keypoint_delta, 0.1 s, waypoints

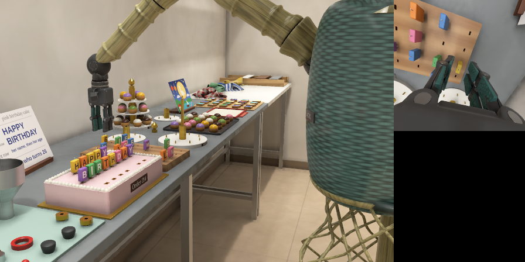R -362 340 1491, 0 100 0, -92 0 38, 34. Base. Camera 447, 0 23 97, 100 0 0

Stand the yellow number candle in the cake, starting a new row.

R499508505500500501500499501 B501500500
